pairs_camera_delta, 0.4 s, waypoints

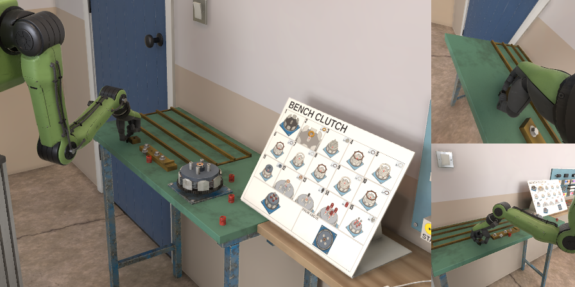R -301 -14 2133, 1 91 42, 35 -40 85, 2, tips 18 34 106, 19 58 108, 7 43 69, -10 40 61. Base. Camera 844, 1 -92 -40

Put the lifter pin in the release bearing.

position x=+0 y=-4 z=-2 rotation rx=+0.0 ry=-0.1 rz=+0.1 grip=-2 thumb thumb_x=+0 thumb_y=+1 thumb_z=+0 index index_x=+1 index_y=-4 index_z=-2 middle middle_x=+0 middle_y=+1 middle_z=-2 ring ring_x=+0 ring_y=+0 ring_z=-1 | base forward=+0 left=+0 turn_left=+0.1
